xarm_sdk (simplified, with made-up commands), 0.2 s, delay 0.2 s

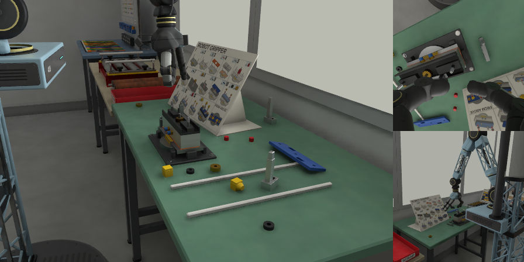R 515 21 175, 4 -12 -99, 28 95 -11, 26, tips 0 -26 158, 30 124 157, 0 24 160, -30 125 157. Base. Camera 371 -1009 423, 20 91 -36, 98 -21 1
arm.set_servo_cartesian([514.6, 21.2, 175.2, -173.8, 4.1, 163.9])
arm.set_gripper_position(146)
arm.move_thumb(0.0, -25.8, 158.1)
arm.move_index(30.3, 124.3, 157.0)
arm.move_middle(0.0, 23.6, 159.9)
arm.move_ring(-30.3, 124.6, 156.9)
base.move(0.0, 0.0, 0.0)

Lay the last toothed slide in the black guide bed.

arm.set_servo_cartesian([509.2, 32.6, 175.0, -172.4, 0.0, 195.0])
arm.move_thumb(0.0, -26.0, 157.4)
arm.move_index(30.3, 123.6, 157.6)
arm.move_middle(0.0, 24.4, 159.9)
arm.move_ring(-30.3, 124.5, 156.9)
base.move(0.1, 0.0, 0.0)
